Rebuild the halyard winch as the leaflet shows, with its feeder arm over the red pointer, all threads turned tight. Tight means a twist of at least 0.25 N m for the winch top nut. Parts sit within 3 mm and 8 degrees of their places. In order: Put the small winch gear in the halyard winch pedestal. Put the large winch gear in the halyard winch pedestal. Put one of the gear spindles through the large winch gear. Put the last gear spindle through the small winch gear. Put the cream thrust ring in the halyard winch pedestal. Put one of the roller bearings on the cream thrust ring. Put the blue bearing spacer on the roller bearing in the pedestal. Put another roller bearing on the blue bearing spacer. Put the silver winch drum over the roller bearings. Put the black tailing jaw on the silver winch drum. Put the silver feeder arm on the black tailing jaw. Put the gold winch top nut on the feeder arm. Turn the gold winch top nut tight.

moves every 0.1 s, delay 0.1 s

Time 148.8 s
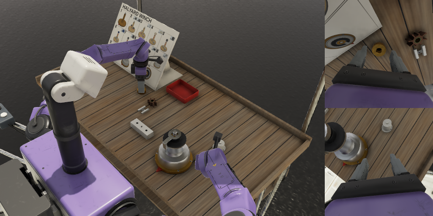C542 R543745450506578563600500491063e543668339 L477764580500600500501500400066e420693521

L500511500
hold
hold
L500500499500500500460
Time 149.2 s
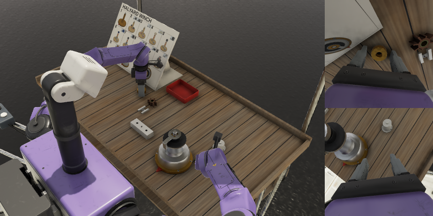C542 R543745450506578563600500491063e543668339 L477768580500600500501500400066e420694521

L500500499500500500460
L500500500500500500460
L499500500500500500490
L499500500500500500490
L500500500500500500490
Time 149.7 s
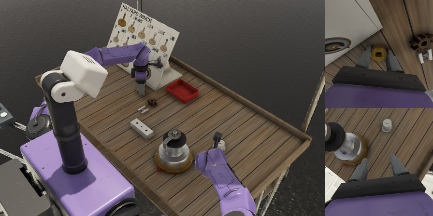C542 R543745450506578563600500491063e543668339 L477768580500600500501500400043e420694521

L500500500
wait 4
L501488498500499500500
L504477494500497500500
L512467481500492500500
L520465466500486500500
